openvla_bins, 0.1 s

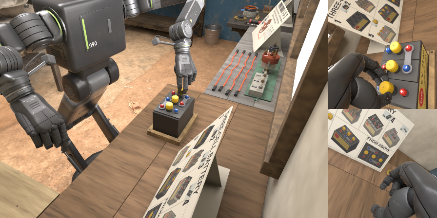R -266 85 596, -1 80 61, 81 36 -46, 20, tips 15 22 124, 15 72 126, 6 44 74, -10 41 66, -21 39 59. L 66 -81 957, -1 79 61, -17 -60 78, 18, tips 15 -29 124, 23 -63 125, 6 -63 125, -11 -43 56, -22 -42 51. Base. Camera 671, 2 -80 -61

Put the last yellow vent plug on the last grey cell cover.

128 128 128 128 128 128 54 128 128 128 128 128 128 128 128 128 128 128 128 128 128 128 128 128 128 127 145 140 10 128 128 128 128 128 128 128 128 128 128 128 128 128 128 128 128 128 128
